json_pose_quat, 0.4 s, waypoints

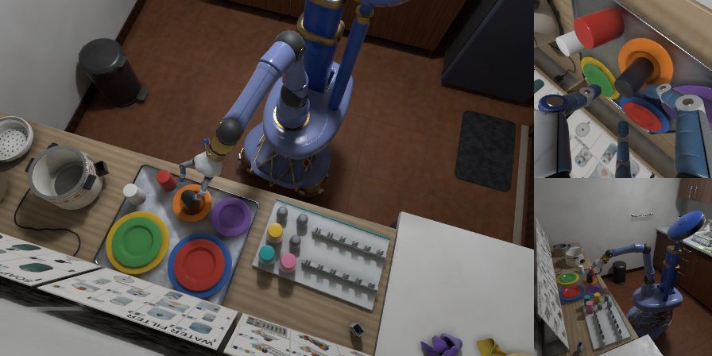R 591 -140 141, 58 -30 -76, 6 94 -33, 70, tips 0 -43 146, 37 22 146, -37 22 146. Base. Camera 851 232 1282, -32 -14 -94, -41 91 1
{"arm": {"position": [0.591, -0.140, 0.141], "rotation": [0.304, -0.023, 0.937, -0.169], "gripper": 0.070, "thumb": [0.000, -0.043, 0.146], "index": [0.037, 0.022, 0.146], "middle": [-0.037, 0.022, 0.146]}, "base": [0.000, 0.000, 0.000]}

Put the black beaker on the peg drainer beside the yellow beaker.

{"arm": {"position": [0.611, -0.151, 0.091], "rotation": [0.322, -0.021, 0.929, -0.180], "index": [0.036, 0.021, 0.146], "middle": [-0.036, 0.021, 0.147]}}
